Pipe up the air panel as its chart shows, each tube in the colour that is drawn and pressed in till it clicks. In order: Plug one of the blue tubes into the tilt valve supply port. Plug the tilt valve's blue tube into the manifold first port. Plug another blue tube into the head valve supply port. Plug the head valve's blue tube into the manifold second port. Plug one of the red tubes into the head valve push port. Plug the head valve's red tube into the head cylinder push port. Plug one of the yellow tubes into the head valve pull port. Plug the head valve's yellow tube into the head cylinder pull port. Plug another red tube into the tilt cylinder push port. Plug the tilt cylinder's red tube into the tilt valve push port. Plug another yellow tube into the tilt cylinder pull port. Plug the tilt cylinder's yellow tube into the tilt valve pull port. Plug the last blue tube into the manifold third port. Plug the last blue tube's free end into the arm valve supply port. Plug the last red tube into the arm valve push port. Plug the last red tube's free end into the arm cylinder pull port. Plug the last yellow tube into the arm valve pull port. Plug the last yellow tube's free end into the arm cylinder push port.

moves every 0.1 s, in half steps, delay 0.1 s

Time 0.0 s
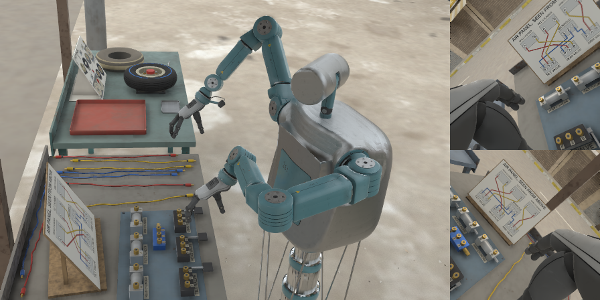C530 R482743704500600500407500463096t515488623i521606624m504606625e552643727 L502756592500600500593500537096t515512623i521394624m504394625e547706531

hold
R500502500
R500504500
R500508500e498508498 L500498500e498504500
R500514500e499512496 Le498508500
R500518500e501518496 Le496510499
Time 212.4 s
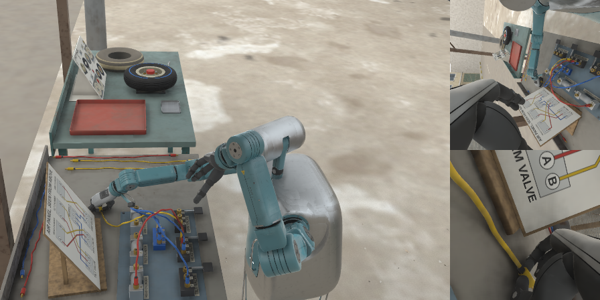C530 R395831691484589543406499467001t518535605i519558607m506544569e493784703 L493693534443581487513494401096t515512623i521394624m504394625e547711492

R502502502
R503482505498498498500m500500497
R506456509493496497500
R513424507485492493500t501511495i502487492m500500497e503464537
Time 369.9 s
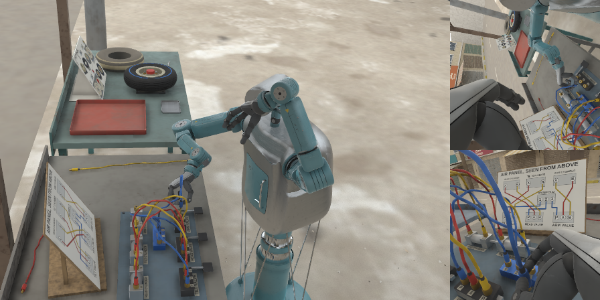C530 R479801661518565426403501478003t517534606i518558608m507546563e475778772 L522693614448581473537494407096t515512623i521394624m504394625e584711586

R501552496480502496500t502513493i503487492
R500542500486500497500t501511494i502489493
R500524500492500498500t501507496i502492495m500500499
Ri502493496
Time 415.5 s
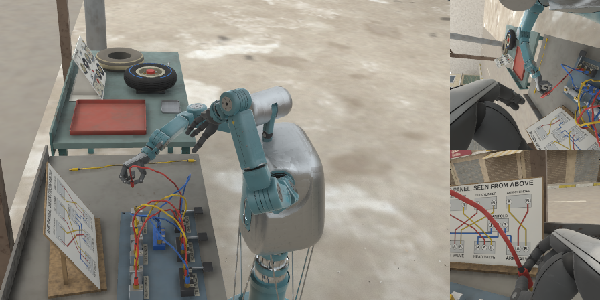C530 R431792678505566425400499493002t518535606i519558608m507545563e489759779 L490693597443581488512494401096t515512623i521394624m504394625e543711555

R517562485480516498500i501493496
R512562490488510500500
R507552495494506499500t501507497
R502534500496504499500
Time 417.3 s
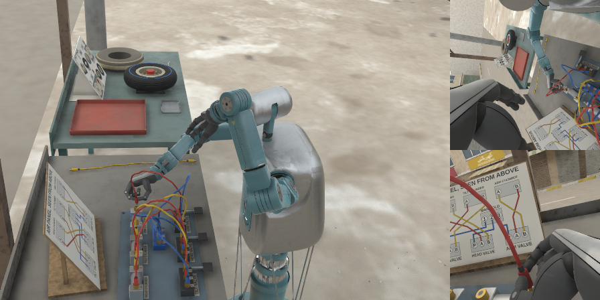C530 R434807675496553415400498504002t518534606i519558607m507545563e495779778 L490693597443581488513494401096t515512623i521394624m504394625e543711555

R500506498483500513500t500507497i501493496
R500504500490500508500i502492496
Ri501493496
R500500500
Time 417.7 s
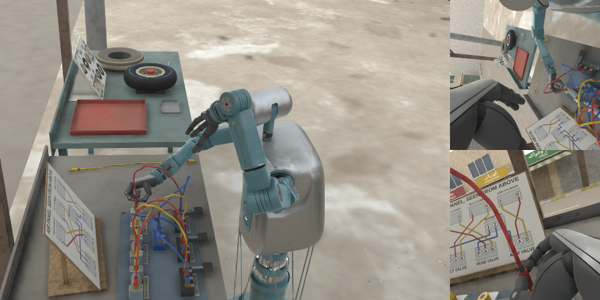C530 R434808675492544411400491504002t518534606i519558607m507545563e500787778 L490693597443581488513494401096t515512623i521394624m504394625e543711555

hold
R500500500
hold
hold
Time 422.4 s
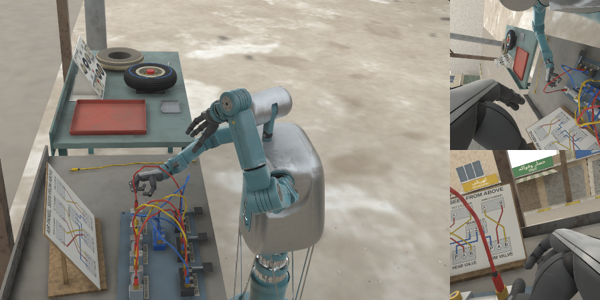C530 R436808690475552418403484519011t520528606i517566607m507544567e509789786 L490693597443581488512494401096t515512623i521394624m504394625e543711555

R498500551529538485500m499500506e484482501
R496502554530538483500e481484494
R492502560530536481500
R492500562530536481500m500500501
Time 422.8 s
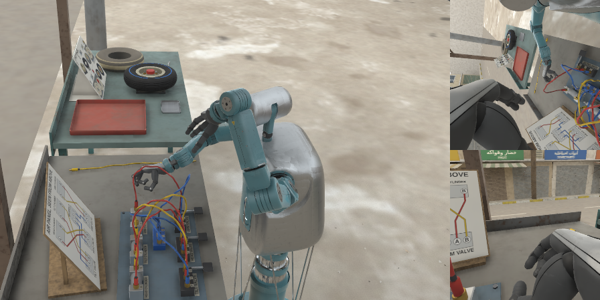C530 R435809703462571440410487542013t518527606i517567607m506544573e507785787 L490693597443581488513494401096t515512623i521394624m504394625e543711555

R491500559528532481500
R490498553526528483500
R491498545521524486500
R493500535516520489500
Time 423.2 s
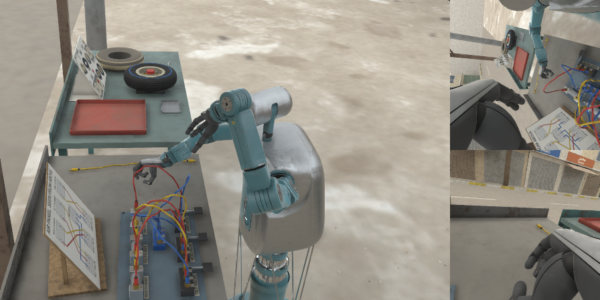C530 R433810716461585464420488559013t518527606i517567607m506544574e503783784 L490693597443581488513494401096t515512623i521394624m504394625e543711555

R496500520510512492500
hold
hold
R500500500
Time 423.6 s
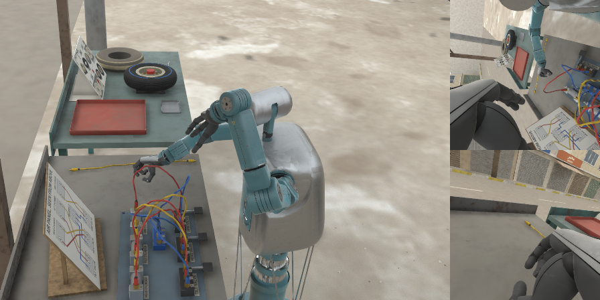C530 R432810720463589472424488564013t518527606i517567607m506544574e500782782 L490693597443581488513494401096t515512623i521394624m504394625e543711555

B499501499
B496508492
B490520479
B485534465
B481545456
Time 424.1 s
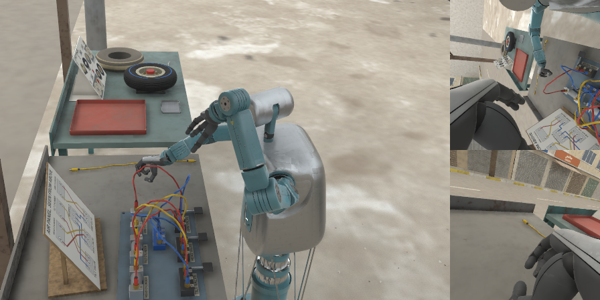C530 R436810721462589473426489566013t518527606i517567607m506544574e506782781 L489693597443581489509493401096t515512623i521394624m504394625e542711552

B478550451
B478549451
B481543456
B486533466
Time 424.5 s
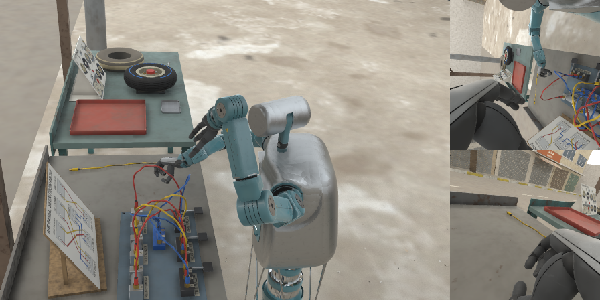C530 R455809720459588479436488576013t518527606i517567607m506544574e533782770 L490693589442581498495494400096t515512623i521394624m504394625e535711539

B491520479
R497502504500500500500
R499502504
hold
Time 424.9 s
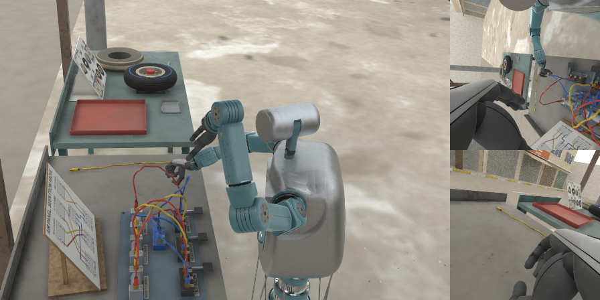C530 R464809719457588482442488580013t518527606i517567607m506544574e546782764 L490693586442581502488494401096t515512623i521394624m504394625e531711532

hold
hold
hold
hold
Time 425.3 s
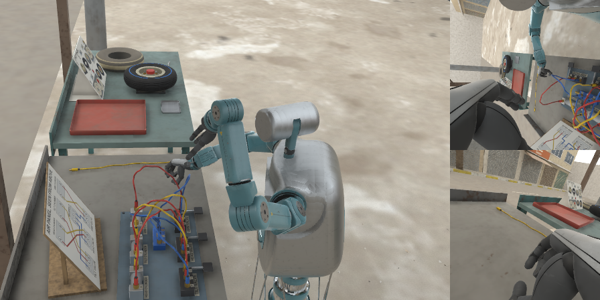C530 R464810720457588482442488580013t518527606i517567607m506544574e545782764 L490693586442581502488494401096t515512623i521394624m504394625e531711533

hold
hold
R499504524503506493500
R496508552507512483500
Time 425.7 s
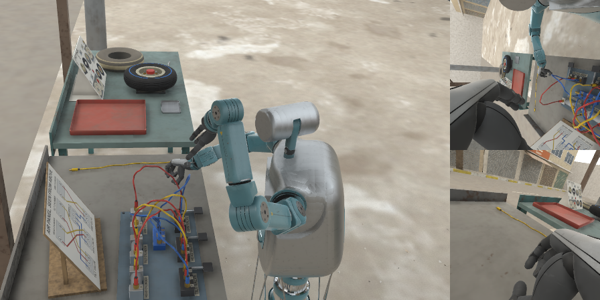C530 R464810720457588482442488580013t518527606i517567607m506544574e545782764 L490693586442581502488494401096t515512623i521394624m504394625e531711533

R495510577509516475500
R496512593510520469500
R498512606513524466500
R501512608513524464500e485474503
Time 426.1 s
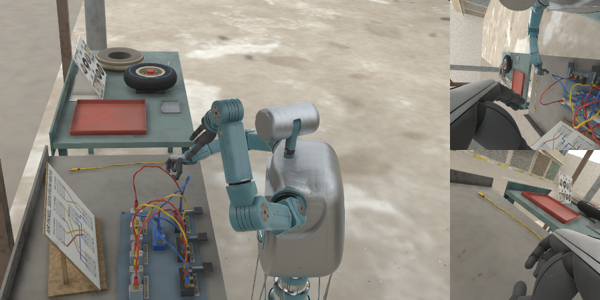C530 R463812735471595492449492586013t518527606i517567607m506544574e545779765 L490693587441581502488494401096t515512623i521394624m504394625e531711533

R504512607513524464500e484474501
R508512607514522462500
R512510604512522462500
R517508603510520461500
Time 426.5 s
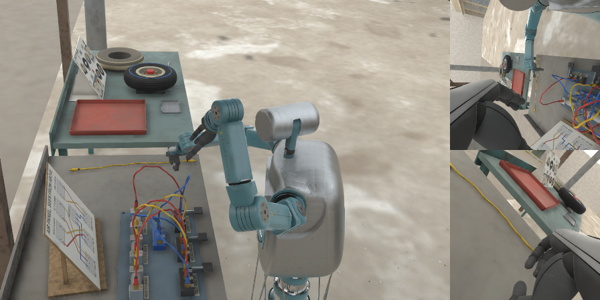C530 R465815759498600504463496593013t518527606i517567607m506544574e542774765 L490693587441581502488494401096t515512623i521394624m504394625e531711533

R521508600510520461500
R526508595508518461500
R528510585508518461500
R528514577507516463500
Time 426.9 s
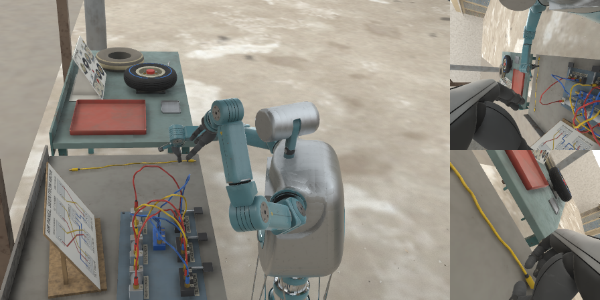C530 R471817780528596507477499597013t518527606i517567607m506544574e536771762 L490693587441581502488494401096t515512623i521394624m504394625e531711533

R523516560506514469500
R518518542505510474500
R513520527504508480500
R509518516503506484500
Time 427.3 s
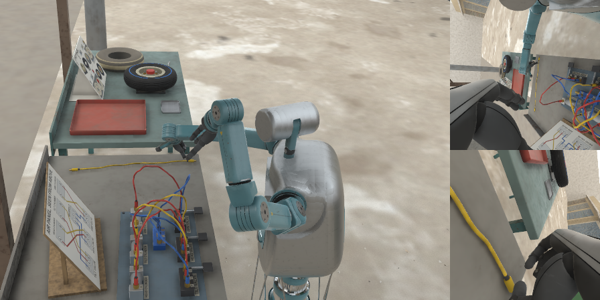C530 R477820794551586506488500599013t518527606i517567607m506544574e528769755 L490693587441581502488494401096t515512623i521394624m504394625e531711533

R505512507
hold
hold
hold
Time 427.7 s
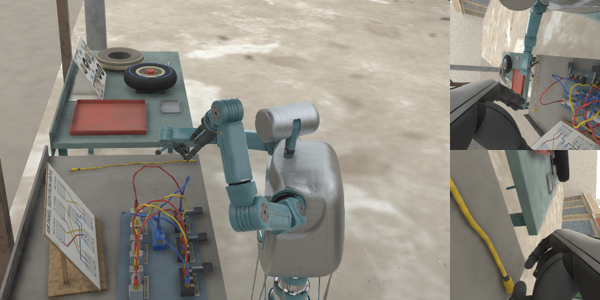C530 R479822796557582505491500600013t518527606i517567607m506544574e523769750 L490693586442581502488494401096t515512623i521394624m504394625e531711533

hold
hold
R506512501500500498500
R512524500500502498500
R514530501498502498500
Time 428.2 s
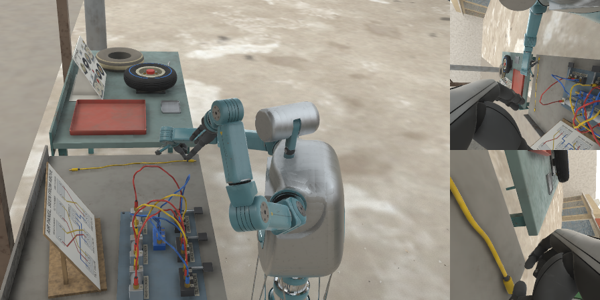C530 R479823796557582506490500600013t518527606i517567607m506544574e524770750 L490693586442581502488494401096t515512623i521394624m504394625e531711533

R516530503498502498500
R516528501500502498500
R516524501
R512518502
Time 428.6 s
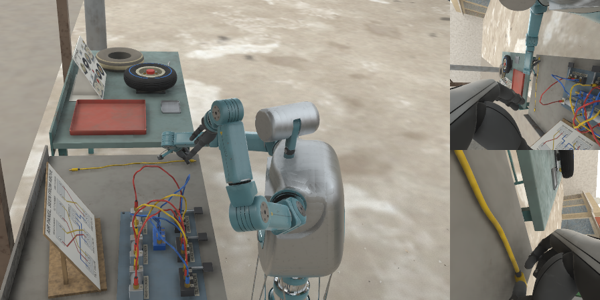C530 R482829796559581505492500600013t518527606i517567607m506544574e525773750 L490693587442581502488494401096t515512623i521394624m504394625e531711533

R510514502
hold
Rt500499501
Rt500504501i500496501
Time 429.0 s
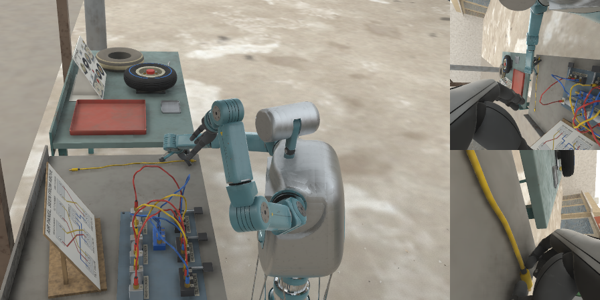C530 R484831796559581505492500600012t517528605i517567607m506544574e527774752 L490693586441581502488494401096t515512623i521394624m504394625e531711533

hold
hold
Rt501502500i500496501
Rt501502500i500496501
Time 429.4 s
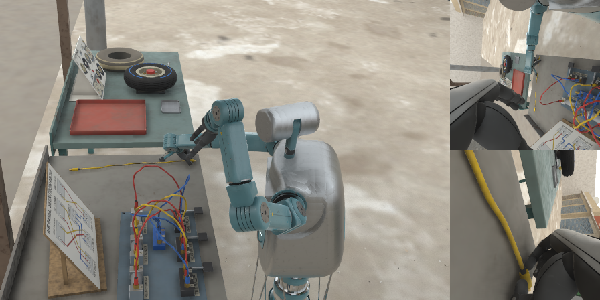C530 R484831796558581505492499600007t517531606i518564607m506544574e527774752 L490693586442581502488494401096t515512623i521394624m504394625e531711533

hold
Rt501502501i501496501
Rt500502501i500496501
Rt500503501i500496501
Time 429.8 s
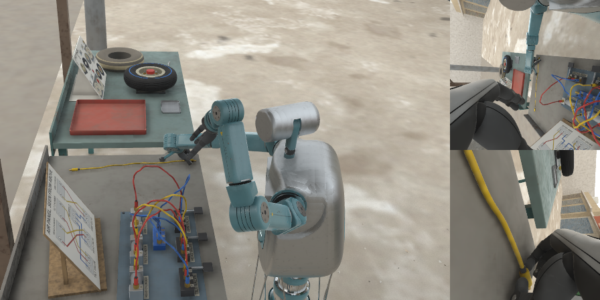C530 R484831797558581505492499600004t517533606i518561607m506544574e527774752 L490693586441581502488494401096t515512623i521394624m504394625e531711533

Rt501498500i500500501
Rt501505497i501494497m500500499
Rt502511493i502489493m500500497
Rt502516491i503485491
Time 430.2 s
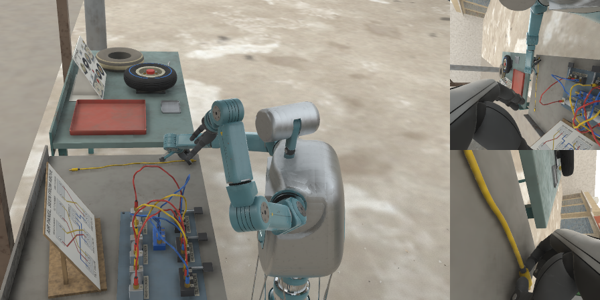C530 R484831797559581505492499600002t517534605i518560607m506543573e527774752 L490693586441581502488494401096t515512623i521394624m504394625e531711533

Ri503485492m500500497
Rm500500497
Rt502515492m500500497
Rm500500497
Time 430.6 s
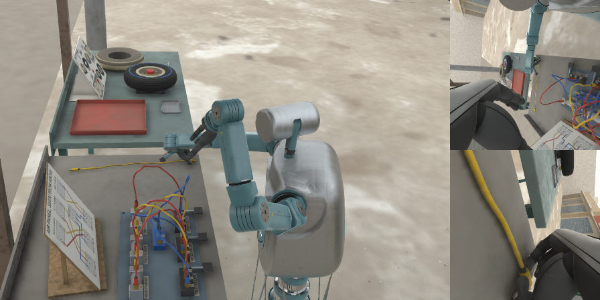C530 R484831797558581505492499600001t517535605i519560607m506544569e527775752 L490693586441581502488494401096t515512623i521394624m504394625e531711533

hold
Ri503484492m500500497
R495498493498498502500
R491478486497494507500m500500497e523488529
R485462475495488515500e538482546
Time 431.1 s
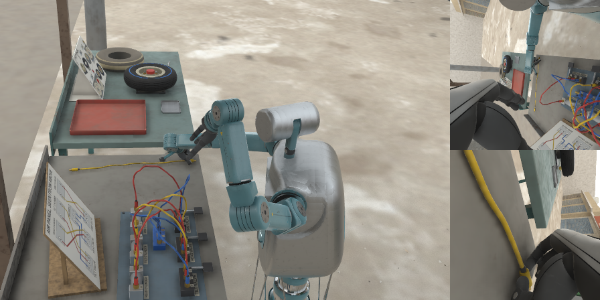C530 R484831796558581505492500600001t517535606i518559607m506544565e528774753 L490693586442581502488494401096t515512623i521394624m504394625e531711533

R480454457493484523500t502514492i503486491m500501498
R474458444492482529500t502516491i503485490
R471466439490480531500m500501499
R472476435488480530500t503517490i503483489
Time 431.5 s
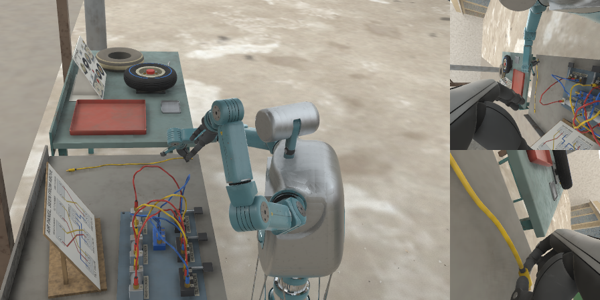C530 R479823788543590507480501598001t517535606i519559608m506544563e536772762 L490693586441581502488494401096t515512623i521394624m504394625e531711533

R474480434488480528500
R477482432488480528500
R479480431488480530500
R483480431486480530500
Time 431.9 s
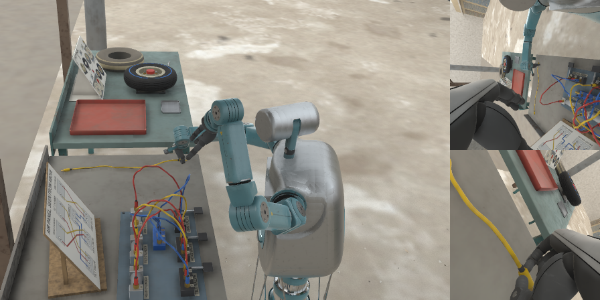C530 R473818774522597505465503594001t518535606i518559608m506545563e542772766 L490693587442581502488494401096t515512623i521394624m504394625e531711533

R485478430484480528500t501515491i503485491e524496515
R489478429483480525500t501517490i503484490
R494476427483480525500t501515491i503485491
R498478428481478527500t501517490i503484489
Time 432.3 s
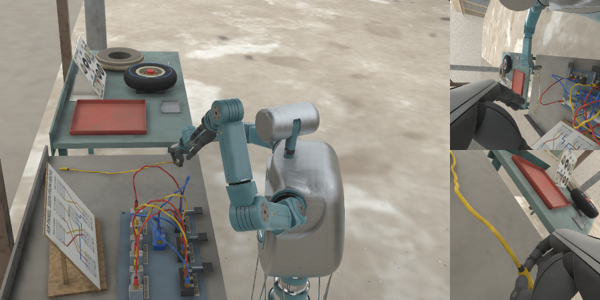C530 R469813758501600496451504587001t519535606i519558608m506545563e547772769 L490693587442581502488494401096t515512623i521394624m504394625e531711533

R500476429481478525500t501515492i502485491
R502474427479478524500t501516491i503484490
R504474425479480524500t501513493i503487492
R509476424479480522500
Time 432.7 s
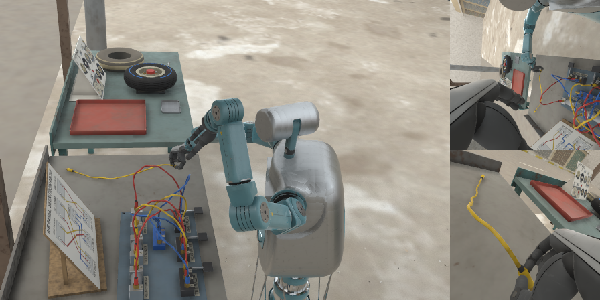C530 R468808742484597481437504577001t518535606i518558608m506545563e552773772 L490693587442581502488494401096t515512623i521394624m504394625e531711533

R509478424477478522500t500509495i502490494
R507480424477478522500t500510495e519500508
R507482420477478522500t500508496i502491495
R510486418476478520500t500507497i502492496
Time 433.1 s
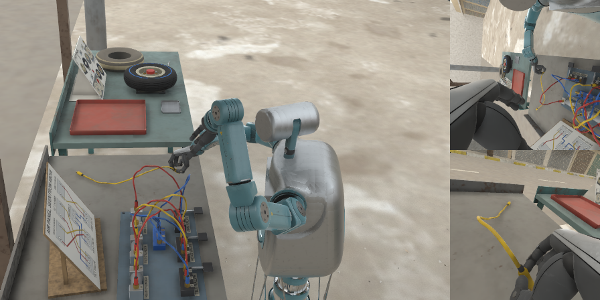C530 R469803725472589463425504566001t518535606i518558608m506545563e556774773 L490693587442581502488494401096t515512623i521394624m504394625e531711533

R510492416476478520500
R511498412474478519500
R514504409474478517500t500507496
R514510407475478515500
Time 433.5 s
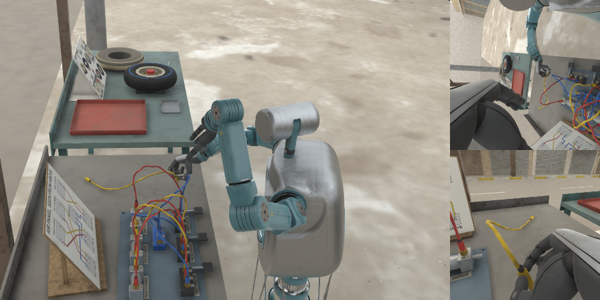C530 R471800706468576444415503552001t518535606i519559608m506545563e558778772 L490693587442581502488494401096t515512623i521394624m504394625e531711533

R514520409475478515500e500542478
R512526417475480513500t500508496i501491495
R511532433478482510500t500510495i501489494
R507536453484486507500t500509495i501490494
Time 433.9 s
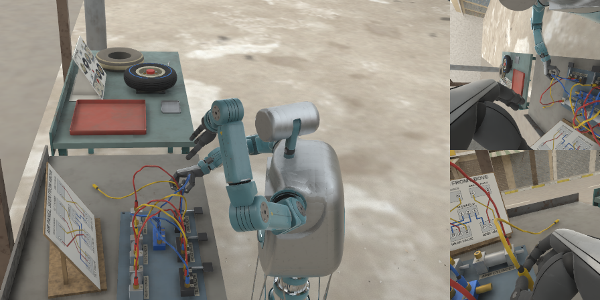C530 R475803686471561426407501538001t518535606i519558608m506545563e558787767 L490693587442581502488494401096t515512623i521394624m504394625e531711533

R505536473489490506500t500507496i501492495
R503528486493494503500
R501514494496498501500
Rt501507497
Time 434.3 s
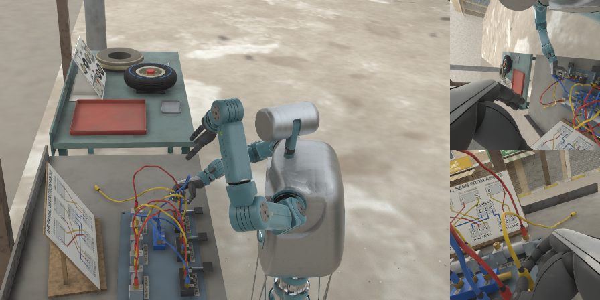C530 R476810678475553419405501530002t518535606i518558608m506545563e560793764 L490693587442581502488494401096t515512623i521394624m504394625e531711533

hold
hold
hold
hold
